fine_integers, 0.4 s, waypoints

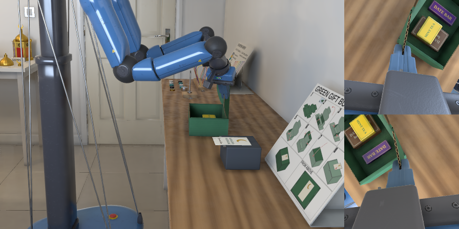R 575 -160 980, 23 53 -82, 92 -38 1, 2. L 564 150 980, 26 -51 -82, -89 -45 -1, 2. Base. Camera 456 -1642 1304, -5 96 -27, 100 6 2
57537,-15991,98028,-22558,-15086,-7237,181,56438,15003,98050,23211,-14382,7415,181,0,0,0

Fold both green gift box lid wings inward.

55450,-14274,97866,-26702,-9221,-8391,0,54463,13148,97877,27170,-8261,8586,21,-4,2,3
